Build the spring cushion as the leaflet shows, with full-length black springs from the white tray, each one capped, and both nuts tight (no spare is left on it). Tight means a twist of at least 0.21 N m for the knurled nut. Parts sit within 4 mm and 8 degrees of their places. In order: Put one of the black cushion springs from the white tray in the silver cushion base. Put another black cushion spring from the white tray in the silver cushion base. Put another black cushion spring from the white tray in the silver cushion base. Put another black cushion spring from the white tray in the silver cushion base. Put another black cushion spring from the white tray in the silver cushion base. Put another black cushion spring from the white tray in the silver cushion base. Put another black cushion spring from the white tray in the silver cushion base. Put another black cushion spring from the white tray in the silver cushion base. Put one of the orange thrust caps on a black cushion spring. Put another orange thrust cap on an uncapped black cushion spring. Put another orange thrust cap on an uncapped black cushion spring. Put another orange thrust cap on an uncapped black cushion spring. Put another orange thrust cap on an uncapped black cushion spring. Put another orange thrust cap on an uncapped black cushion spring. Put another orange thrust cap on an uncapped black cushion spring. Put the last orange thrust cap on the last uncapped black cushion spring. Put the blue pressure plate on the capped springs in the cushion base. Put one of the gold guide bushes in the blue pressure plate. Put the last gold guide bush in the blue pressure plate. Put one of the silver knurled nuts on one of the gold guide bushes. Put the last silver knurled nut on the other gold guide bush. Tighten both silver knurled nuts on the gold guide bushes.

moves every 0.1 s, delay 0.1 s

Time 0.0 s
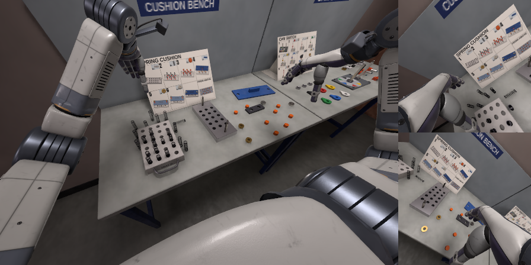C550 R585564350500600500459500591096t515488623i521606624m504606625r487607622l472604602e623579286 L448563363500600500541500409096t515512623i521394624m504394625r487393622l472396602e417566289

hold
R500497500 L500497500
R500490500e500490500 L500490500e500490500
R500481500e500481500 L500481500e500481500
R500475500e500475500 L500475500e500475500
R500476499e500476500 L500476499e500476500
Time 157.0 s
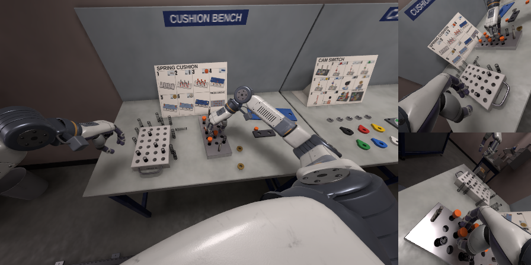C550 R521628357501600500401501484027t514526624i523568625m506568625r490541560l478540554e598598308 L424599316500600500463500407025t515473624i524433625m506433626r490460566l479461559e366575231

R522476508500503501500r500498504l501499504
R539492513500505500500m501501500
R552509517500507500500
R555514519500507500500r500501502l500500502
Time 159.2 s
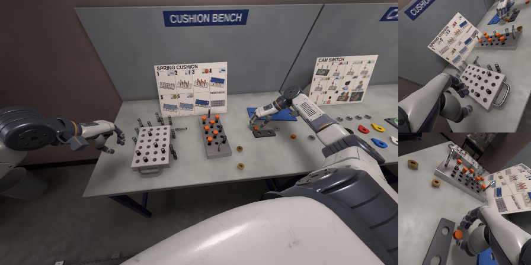C550 R583638378500600500401500510029t515525624i523569625m507570625r490540566l479539560e612588299 L424599316500600500463500407025t515473624i524433625m506433626r490460566l479461559e366575231

R501509499
R501512499
R501511500t500504500i500496500m500496500
R500509500
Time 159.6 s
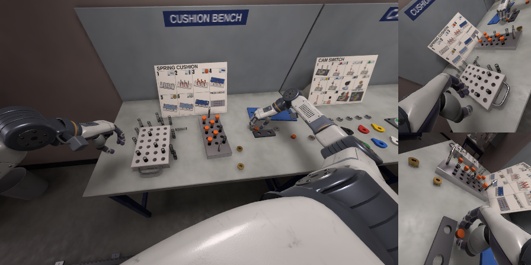C550 R583642378500600500401500510028t515525624i523568625m507569625r490540566l479539560e611589299 L424599316500600500463500407025t515473624i524433625m506433626r490460566l479461559e366575231

R500507500t500504500i500496500m500495500
Rt500504500i500496500m500495500
Rt500504500i500496500m500495500
Rt500501500i500496500m500495500
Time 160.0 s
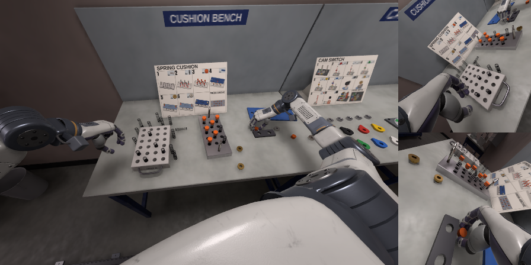C550 R583644378500600500401500510018t515530624i524563625m507563625r490540566l479539560e611590299 L424599316500600500463500407025t515473624i524433625m506433626r490460566l479461559e366575231

Rt500502500i500499500m500499500
Rt501508498i500498499m499498499r500500499l500500499
Rt501514496i499496499m499496498r500500497l501500497
Rt501515495i499495498m499494497
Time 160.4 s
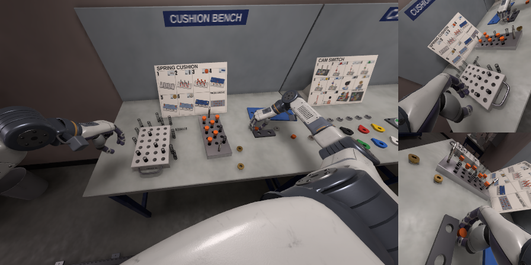C550 R583644378500600500401500510016t515531624i524562625m506562625r490540565l479539559e611590299 L424599316500600500463500407025t515473624i524433625m506433626r490460566l479461559e366575231

R497492499t501514496i499493498m500492497r500500497l501500497
R492476499499499499500i499492498r500500497l501500497
R480464498499497498500t500512497
R465462496497495497500t500513496r500500497l500500498
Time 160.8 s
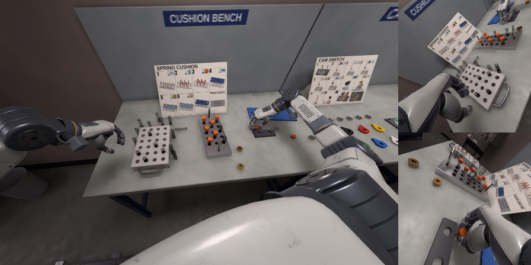C550 R580637378501600499400501509015t515531624i524562625m506562625r490540561l480539555e612588300 L424599316500600500463500407025t515473624i524433625m506433626r490460566l479461559e366575231

R451469493496494497500l500500498
R444475493495493496500i499494498r500501497l500500498
R441481493495492496500
R440484493495492496500
